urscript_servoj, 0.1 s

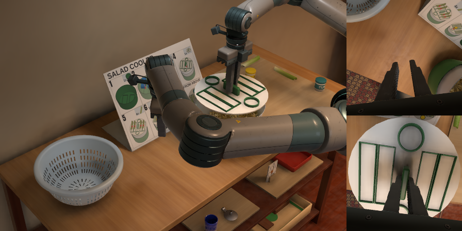R joints 107 10 -94 100 -75 87 -81, 542 52 231, 0 -1 -100, -17 -99 0, 14. L joints 118 64 -113 106 106 -77 70, 594 376 215, 10 -18 -98, 50 -84 21, 26. Torso joints 690. Base. Camera -175 1349 1172, 48 -65 -59, -79 -61 2
servoj([1.8654, 0.1781, -1.6319, 1.7494, -1.3071, 1.5174, -1.4173]) # right
rq_move(228) # right
servoj([2.0632, 1.1197, -1.9760, 1.8546, 1.8489, -1.3488, 1.2155]) # left
rq_move(204) # left
set_torso([0.690])
set_base([0.000, 0.000, 0.0000])

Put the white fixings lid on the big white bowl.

servoj([1.8661, 0.1754, -1.6295, 1.7460, -1.3082, 1.5164, -1.4173]) # right
rq_move(254) # right
set_base([0.000, 0.000, 0.0002])
